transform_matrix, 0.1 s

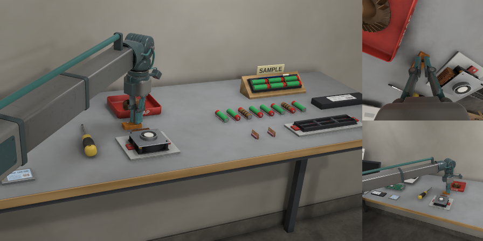R 696 651 830, 0 0 -100, 55 -83 0, 6. Camera 193 -714 1501, 39 82 -42, 91 -40 7
matrix: 0.834 0.551 0.000 0.696 0.551 -0.834 -0.004 0.651 -0.002 0.003 -1.000 0.830; gripper: 0.006

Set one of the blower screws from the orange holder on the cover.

matrix: 0.835 0.551 0.001 0.696 0.551 -0.835 -0.003 0.651 -0.001 0.003 -1.000 0.832; gripper: 0.000
